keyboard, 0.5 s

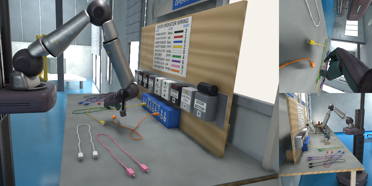R -125 322 1066, 8 61 78, -99 0 10, 16, tips 16 25 124, 15 69 126, 7 43 74, -10 40 66, -22 39 60. Base. Camera 392, 1 21 98, 100 -6 0

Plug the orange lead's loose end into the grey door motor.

> d1 f41 w25 e1 x1
